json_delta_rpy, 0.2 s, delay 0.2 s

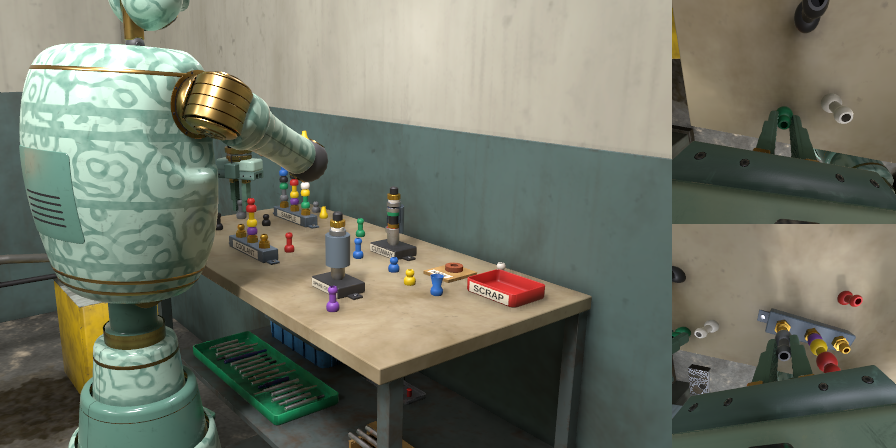R 384 79 959, -1 -2 -100, 26 -97 1, 18. L 353 294 879, -1 0 -100, -26 -97 0, 18. Base. Camera -742 -1181 1347, 74 62 -25, 64 -77 -1

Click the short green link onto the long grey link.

{"right": {"position": {"x": 0.2, "y": -0.1, "z": -9.4}, "grip": 0.00}, "left": {"grip": 0.00}}
